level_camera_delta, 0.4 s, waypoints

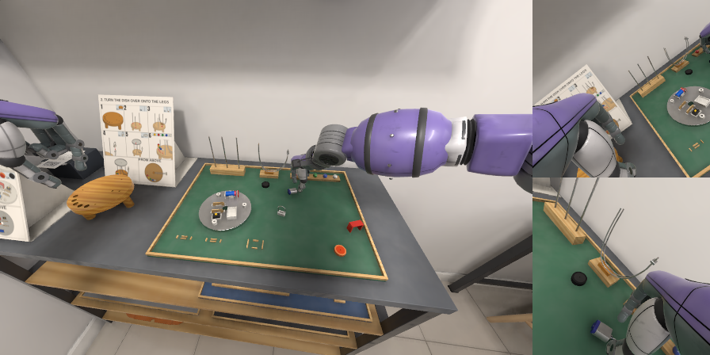R 103 384 440, 0 100 0, -25 0 97, 16, tips 15 25 125, 15 68 125, 6 43 75, -10 40 66. L -332 177 235, 0 100 1, -15 0 -99, 16, tips 15 -25 124, 15 -69 126, 7 -44 74, -10 -40 66. Base. Head 0 39. Camera 427, 0 63 78, 100 0 0

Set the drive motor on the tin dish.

R487521496500501500501t500500500i500500500m500500500r500500500 L500500500t500500500i500500500m500500500r500500500 B500500500 E500500
